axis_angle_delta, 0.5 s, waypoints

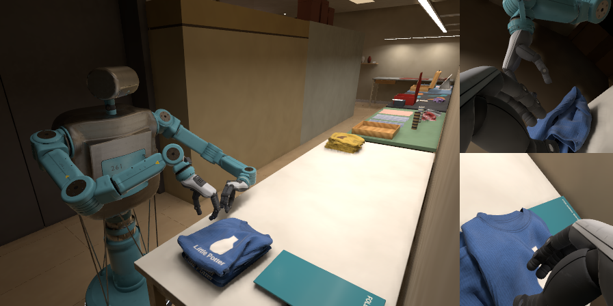R 602 16 928, 0 0 -100, 97 26 0, 34, tips 15 23 124, 21 71 126, 4 71 126. L 564 159 866, 20 -74 -64, -16 62 -77, 30, tips 15 -25 125, 21 -69 126, 4 -70 125. Base. Camera 1148 -518 1413, -60 73 -34, 77 63 -1

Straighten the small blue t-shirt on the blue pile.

right position: 0.3 1.4 -1.6; rotation: 0.09 -0.77 0.63 0.2; gripper: 3.3; thumb: 0.0 0.0 0.0; index: 0.0 0.0 0.0; middle: 0.0 0.0 0.0
left position: 0.5 -1.8 -2.4; gripper: 3.0; thumb: 0.0 0.0 0.0; middle: 0.0 0.1 0.1
base: 0.0 0.0 0.0
